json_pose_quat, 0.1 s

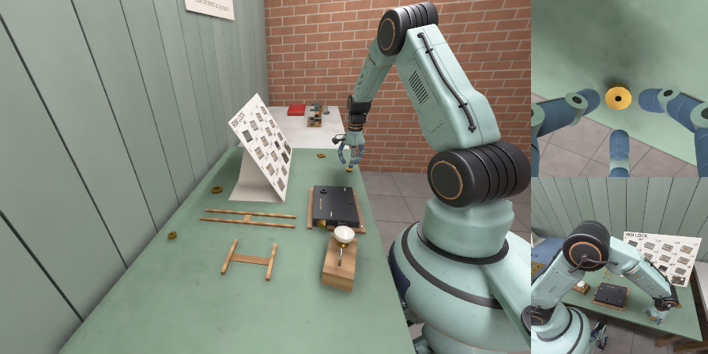R 138 -496 47, 1 0 -100, 1 -100 0, 38, tips 0 -27 147, 23 13 146, -23 13 147. Base. Camera 290 495 524, 20 -85 -49, -98 -20 -6
{"arm": {"position": [0.138, -0.496, 0.047], "rotation": [0.002, -1.000, -0.003, -0.003], "gripper": 0.038, "thumb": [0.000, -0.027, 0.147], "index": [0.023, 0.013, 0.146], "middle": [-0.023, 0.013, 0.147]}, "base": [0.000, 0.000, 0.000]}

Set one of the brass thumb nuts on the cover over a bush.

{"arm": {"position": [0.138, -0.496, 0.045], "rotation": [0.001, -1.000, -0.003, -0.003], "index": [0.023, 0.014, 0.147], "middle": [-0.024, 0.014, 0.147]}}
